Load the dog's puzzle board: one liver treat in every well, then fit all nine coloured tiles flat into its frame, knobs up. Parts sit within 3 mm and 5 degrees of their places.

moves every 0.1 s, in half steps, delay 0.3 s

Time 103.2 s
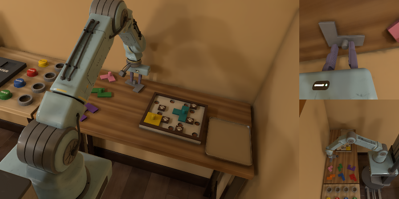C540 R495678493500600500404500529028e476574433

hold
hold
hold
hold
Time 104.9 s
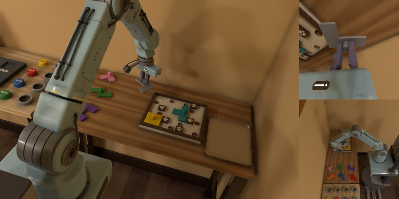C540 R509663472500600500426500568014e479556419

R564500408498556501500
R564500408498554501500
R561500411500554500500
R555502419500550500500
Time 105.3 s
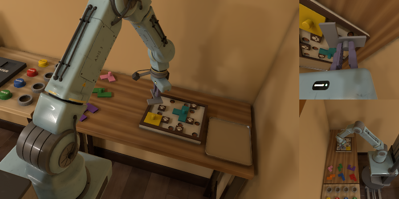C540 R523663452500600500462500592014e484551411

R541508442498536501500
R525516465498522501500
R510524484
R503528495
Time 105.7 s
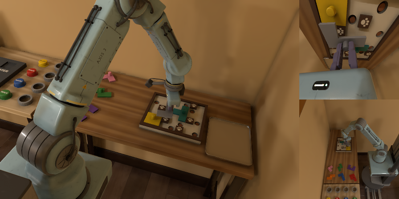C540 R536663432500600501501499600014e490549405

R500526500
R500520500
R500510500
hold
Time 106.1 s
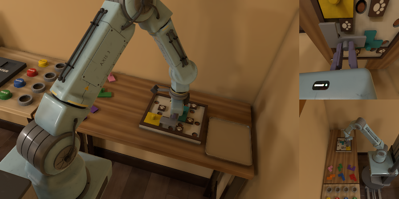C540 R539668428500600500511500599014e494552405

hold
hold
R501504502500504500500
R502508501500506500500
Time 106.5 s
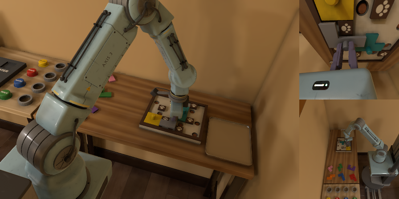C540 R539671428500600500510500599014e495553406

R502510501
R500512500
R500512500
R500510500
hold
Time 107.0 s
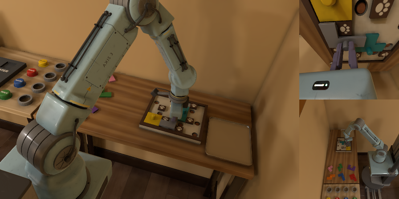C540 R539672428500600500513500599014e496554407

hold
R500500500500500500510
R500500500500500500506
hold
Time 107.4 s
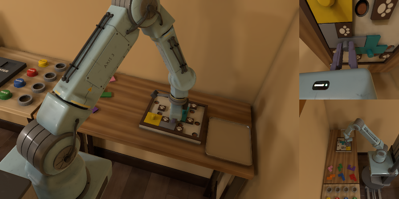C540 R539674428500600500513500599014e497555407

hold
R500498500
R501486502
R501474502
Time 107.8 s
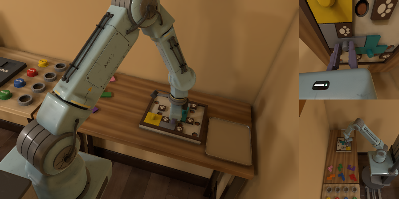C540 R539674428500600500513500599020e497555407

R501466502
R499468502500498500507
R486480508500496500500
R467494516500490500500
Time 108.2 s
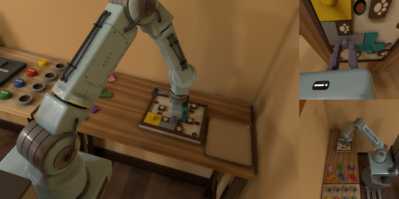C540 R539670428500600500513500599020e495554407

R441500532500482500500
R418500545500474500500
R403500554500470500500
R398500558500470500500
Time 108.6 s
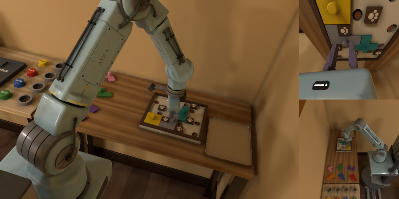C540 R536666430500600500509500600027e492551406

R398500558500470500500
R398500556500468500500
R400500555500468500500
R398500558500468500500
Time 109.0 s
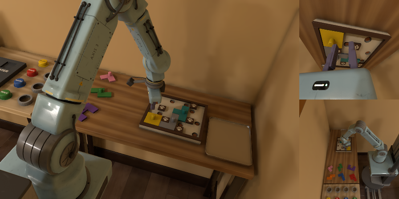C540 R514666443500600500486500599027e480548410

R396500558500468500500
R398500558500470500500
R398506558500470500500
R400512557500468500500
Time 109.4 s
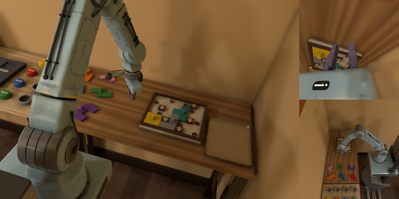C540 R492666456500600500462500593027e467548415

R401518554501470502500
R412520549501474502500
R436520536500480500500
R459516523500486500500
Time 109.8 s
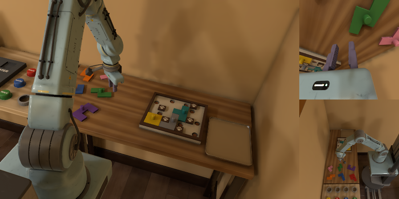C540 R470668468500600500442500581027e455551420

R482508510
hold
hold
hold
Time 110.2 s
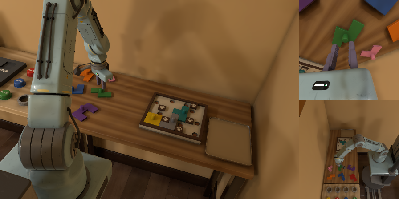C540 R457672475500600500432500573027e448556425

hold
R501512498
R503522495
R503528495
R501524498
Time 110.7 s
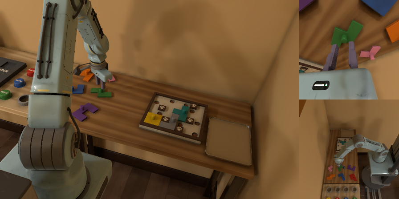C540 R457672475500600500432500573027e447556425

R500520500
R500514500
hold
R500502500502500499482
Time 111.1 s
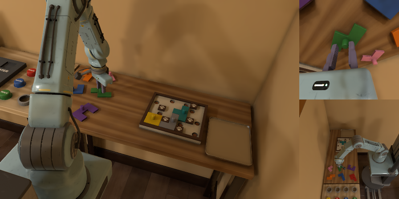C540 R457678474500600500432500573027e448559427

hold
R500500500500500500500
R500500500
hold
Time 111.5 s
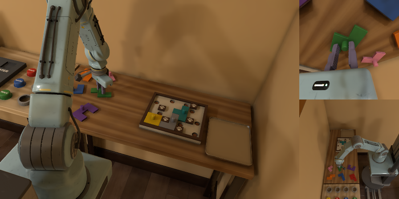C540 R457679474500600500432500573025e448560428

hold
R500498500500500500490
R500482500
R502464499
R514446492500502500500
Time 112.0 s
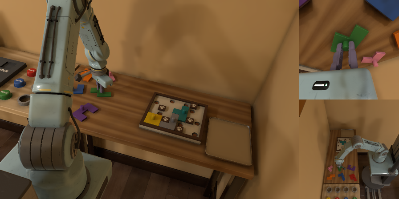C540 R457679474500600500432500573014e448560428

R532438482500504500500
R561442465500506500500
R584456452500510500500
R599476446498512501500
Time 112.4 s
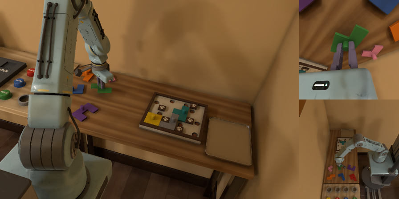C540 R459670473500600500432500574014e448556425

R604492442498512501500
R604500442500512500500
R604500442500512500500
R605500439499514498500
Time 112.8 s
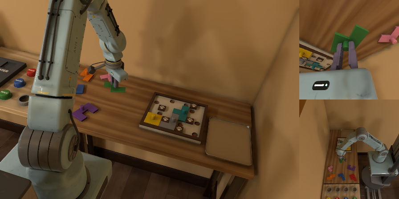C540 R475662464500600500437500578014e457547416

R606502441499514498500
R604500442500512500500
R604500442500512500500
R604500442500512500500
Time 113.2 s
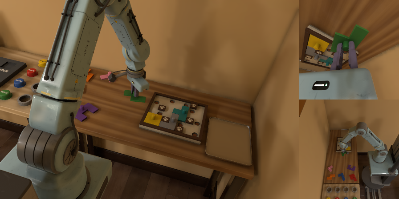C540 R498663451500600500445500584014e471545410

R604500442500512500500
R604500442500514500500
R604500442499514498500
R599500446499512498500
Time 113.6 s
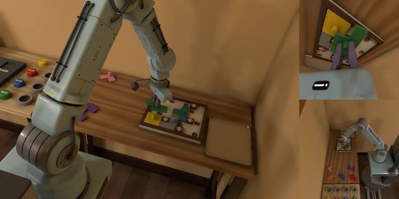C540 R523663437500600500454500589014e484546404

R591500450500512500500
R568508463
R541516477500504500500
R518524490
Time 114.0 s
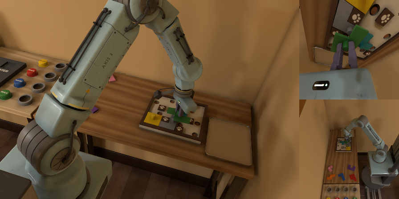C540 R545663424500600500463500593014e497549398

R505528496
R500526500
R500520500
hold
